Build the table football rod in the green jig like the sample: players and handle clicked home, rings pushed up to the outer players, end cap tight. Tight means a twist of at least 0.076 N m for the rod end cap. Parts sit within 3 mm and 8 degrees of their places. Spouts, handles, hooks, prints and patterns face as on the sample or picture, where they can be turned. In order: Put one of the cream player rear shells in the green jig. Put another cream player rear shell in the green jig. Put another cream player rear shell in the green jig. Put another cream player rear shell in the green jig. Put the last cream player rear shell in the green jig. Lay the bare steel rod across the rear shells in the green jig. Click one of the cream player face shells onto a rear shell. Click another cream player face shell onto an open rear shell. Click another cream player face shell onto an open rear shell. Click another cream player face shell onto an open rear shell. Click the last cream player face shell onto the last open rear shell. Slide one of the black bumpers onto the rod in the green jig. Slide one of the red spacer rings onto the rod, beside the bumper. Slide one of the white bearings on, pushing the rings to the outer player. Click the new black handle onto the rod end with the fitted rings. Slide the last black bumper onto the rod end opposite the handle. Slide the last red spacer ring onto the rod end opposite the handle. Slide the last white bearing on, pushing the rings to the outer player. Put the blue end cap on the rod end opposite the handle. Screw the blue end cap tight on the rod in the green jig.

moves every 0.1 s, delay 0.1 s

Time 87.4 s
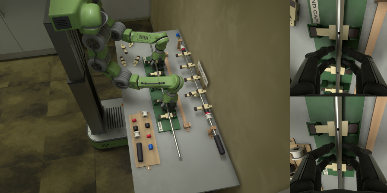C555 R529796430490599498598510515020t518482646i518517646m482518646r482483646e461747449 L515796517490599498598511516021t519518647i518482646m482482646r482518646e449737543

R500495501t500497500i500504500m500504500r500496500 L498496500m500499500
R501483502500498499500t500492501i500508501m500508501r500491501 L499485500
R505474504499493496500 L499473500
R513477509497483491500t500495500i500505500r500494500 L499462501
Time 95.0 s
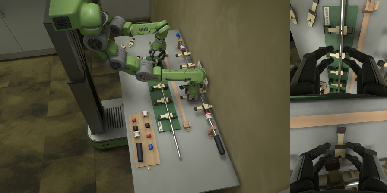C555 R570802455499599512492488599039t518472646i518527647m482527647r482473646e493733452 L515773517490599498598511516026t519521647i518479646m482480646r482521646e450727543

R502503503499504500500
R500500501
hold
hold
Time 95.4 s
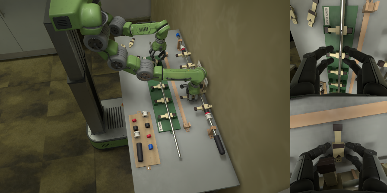C555 R571803456499599511497489599039t518472646i518527647m482527647r482473646e494733453 L515773517490599498598511516026t519521647i518479646m482480646r482521646e450727543

hold
Rt500502500i500497500m500497500r500502500
Rt500504500i500495500m500495500r500504500
Rt500504500m500495500r500504500
Rt500504500i500495500m500495500r500504500
Rt500504500i500495500m500495500r500504500
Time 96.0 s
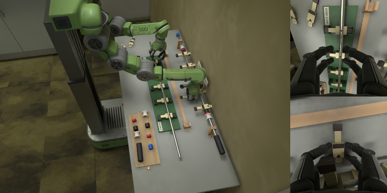C555 R571803456499599511497489599031t518476646i518523647m482523647r482476646e494733453 L515773517490599498598511516026t519521647i518479646m482480646r482521646e450727543

Rt500504500i500499500m500499500r500499500
Rt500512496i500482493m500482493r500518494
Rt500524489i500465482m500464481r500536482
Rt500532482i500454471m500455471r500546472
Rt500530484i500457474m500457474r500543474
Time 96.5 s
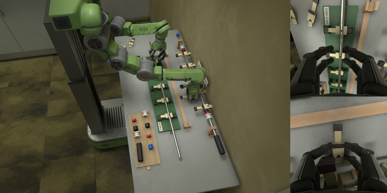C555 R571803456499599511497489599025t518479646i518520646m482520646r482479646e494733453 L515773517490599498598511516026t519521647i518479646m482480646r482521646e450727543

Rt500527486i500460475r500539477
Rt500525488
Rt500524488r500537479
Ri500459475m500459474r500536479
Rt500516493i500469483m500468483r500527487
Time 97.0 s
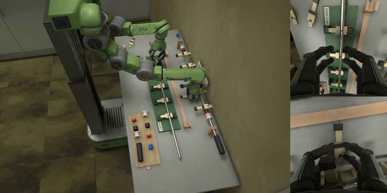C555 R571802456500599511497489599019t519484643i518519646m482519646r482484644e494733453 L515773517490599498598511516026t519521647i518479646m482480646r482521646e450727543

R498502501t500501500i500490495m500489495r500507498
Rt500490503i500506500m500506500r500491502
Rt500489503i500509501m500509501r500488503
Rt500489502i500511501m500510501r500488502
R498501500t500495501i500509501m500509501r500494501
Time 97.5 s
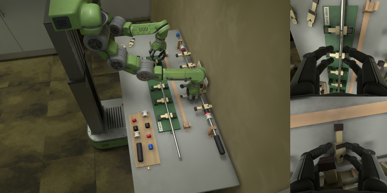C555 R571802456499599511497489599034t519474646i518524646m482524646r482475646e494733453 L515774517490599498598511516026t519521647i518479646m482480646r482521646e450727543

Rt500499500m500505500r500499500
R497497499500498500500t500502500i500500501
R493491496502492499500i500498500m500499500
R490484493502488500500t500501500i500497500m500497500
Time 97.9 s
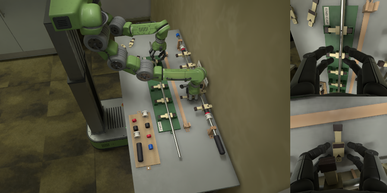C555 R570802456499599511494489599042t519472647i518530647m482531647r482472646e494733453 L515773517490599498598511516026t519521647i518479646m482480646r482521646e450727543

R491478489500491502500
R494478490498496503500
R496487494
R497497498499501502500m500499500
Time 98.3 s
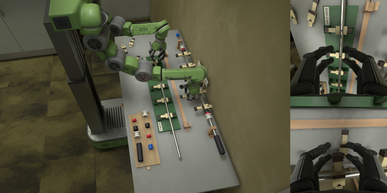C555 R567794452496599511484489598039t519473647i518528647m482528647r482472646e493732451 L515773517490599498598511516026t519521647i518479646m482480646r482521646e450727543

hold
hold
hold
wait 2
R499483501t500504500i500496500m500496500r500504500
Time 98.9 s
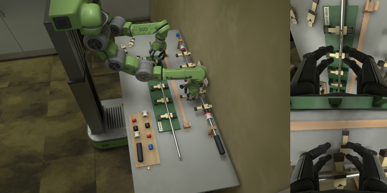C555 R567794451495599510485489598039t519473647i518528647m482527647r482472646e493732451 L515773517490599498598511516026t519521647i518479646m482480646r482521646e450727543

R498466502500500499500i500495500r500505500
R492452505499500494500t500501500i500499500m500499500r500501500
R484452508497499487500t500507498i500489497m500489497r500510497
R474481513495498480500t500501500i500499500m500499500r500502500
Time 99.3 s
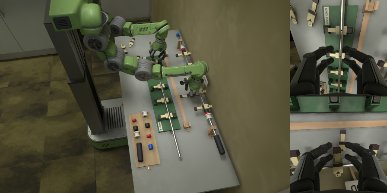C555 R566783452498599510485490598032t519476647i518524647m482524647r482476646e491731451 L515774517489599498598511516026t519521647i518479646m482480646r482521646e450727543

R468515517494498475500t500505498i500492498m500493498r500507498e426543511
R473537514496498479500t500498501i500503501m500503501r500497501e431538508
R485543509498499486500i500503501m500503501
R494534504
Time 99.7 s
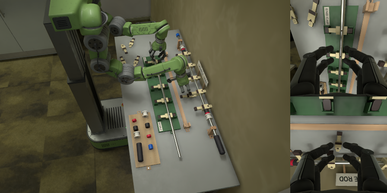C555 R556784457529596503481502598023t519480645i518518645m482519645r482481645e464745455 L515773517490599498598511516026t519521647i518479646m482480646r482521646e450727543

R499518502500500498500r500498501
R500506500
hold
hold
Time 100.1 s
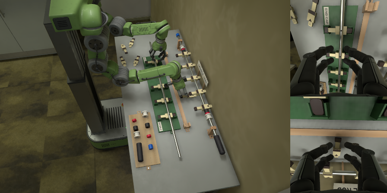C555 R556794458534594503481504598029t519478647i518522647m482522646r482477646e458749456 L516774517489599498598511516026t519521647i518479646m482480646r482521646e450727543

hold
hold
hold
hold
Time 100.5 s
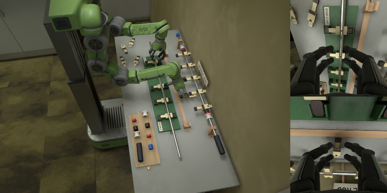C555 R555793458534594503481504598029t519478647i518522647m482523646r482477647e458749455 L515773517490599498598511516026t519521647i518479646m482480646r482521646e450727543

hold
hold
hold
hold
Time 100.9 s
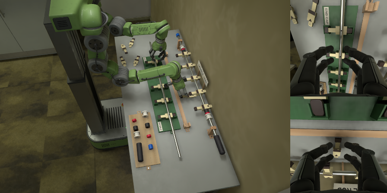C555 R555794458534594503481504598029t519478647i518522647m482523646r482477647e458749456 L515774517489599498598511516026t519521647i518479646m482480646r482521646e450727543

R499507500
R500515500
R503517500501501500500
R508514500502502499500
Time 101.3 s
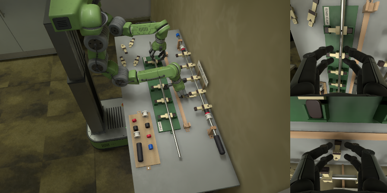C555 R556798458534594503481504598029t519478647i518522647m482523646r482477647e458749455 L515773517490599498598511516026t519521647i518479646m482480646r482521646e450727543

R509511500502503499500
R507507499502502500500
R503503500
hold
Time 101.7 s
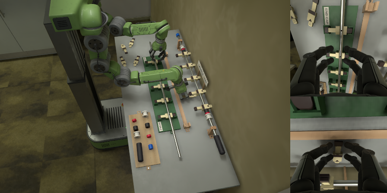C555 R559802458534594505484501599029t519478647i518522646m482523646r482477647e461750455 L515773517490599498598511516026t519521647i518479646m482480646r482521646e450727543

hold
hold
Rt500503500i500498500m500498500r500503500
Rt500505500i500496500m500495500r500508500
Rt500505500r500505500
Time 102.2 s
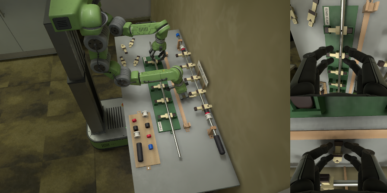C555 R559802458534594505484501599027t519479647i518521646m482522646r482478647e461749455 L515773517490599498598511516026t519521647i518479646m482480646r482521646e450727543

Rt500505500i500496500m500495500r500505500
Rt500505500i500496500m500495500r500505500
Ri500496500m500495500
Rt500506497i500492497m500492497r500508497
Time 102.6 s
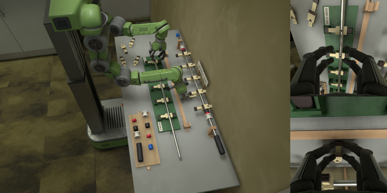C555 R559802458534594505484501599019t519484647i518518647m482516647r482485647e461749455 L515773517490599498598511516026t519521647i518479646m482480646r482521646e450727543

Rt500505497
Rt500507497i500490497m500493497r500507497
R499500500t500507498m500496499
Rm500498500
